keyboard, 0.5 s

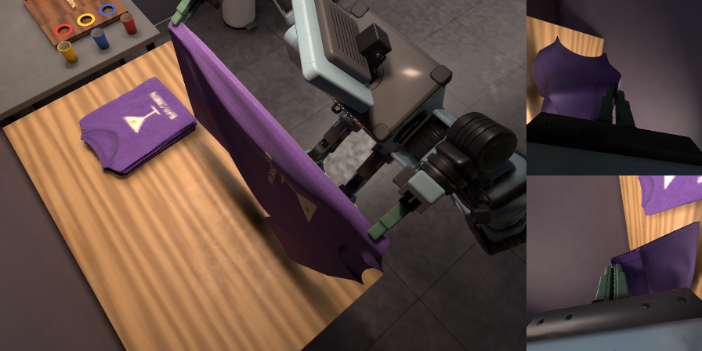R -185 573 664, -64 57 -51, 44 82 37, 3. L 201 573 172, -64 58 -50, -46 -82 -36, 7. Base. Camera 1114, 1 90 43, 100 -1 0

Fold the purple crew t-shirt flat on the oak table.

R> a11 f23 s6 x3 L> a9 f23 s9
